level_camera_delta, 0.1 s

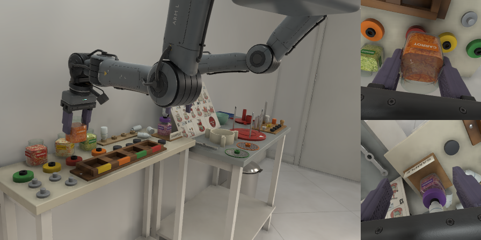R 10 258 1198, 0 100 0, -85 0 -53, 94. L -319 265 857, -17 98 12, -57 0 -82, 56. Base. Camera 1220, 2 24 97, 100 -7 0

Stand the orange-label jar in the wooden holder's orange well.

R500500500500500500500 L544518517500500500490 B500500500
